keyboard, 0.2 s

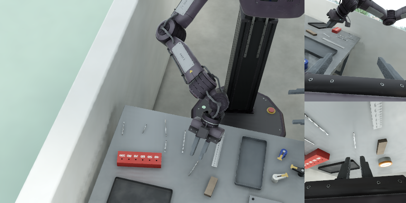R 166 1361 876, -31 80 -51, 85 0 -52, 22. L 535 1325 1062, -99 11 3, 0 -25 97, 110. Camera 1437, 1 77 63, 100 -1 0

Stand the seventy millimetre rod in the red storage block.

R> a1 f16
